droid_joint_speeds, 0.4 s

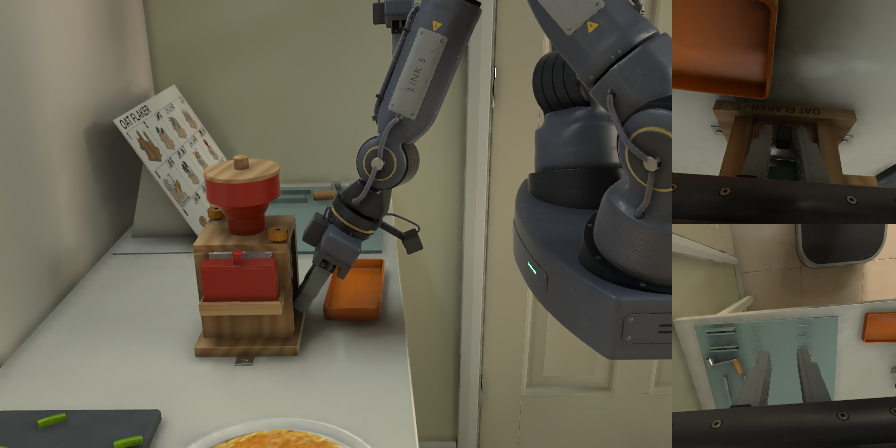R joints -30 -5 -38 107 -23 75 -3, 338 -344 1139, 0 0 -100, 0 100 1, 25. L joints -51 61 -37 117 9 -10 21, 486 60 887, 53 0 -85, 0 100 0, 22. Torso joints 580. Base. Camera 386 909 1304, 6 -94 -34, -100 -5 -4

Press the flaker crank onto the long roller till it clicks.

[0.21, 0.39, -0.23, -0.31, 0.25, -0.09, -0.49, 0.77, -0.23, -0.17, -0.08, 0.30, 0.06, -0.03, 0.01, 0.80, 0.000, 0.000, 0.000, 0.000]
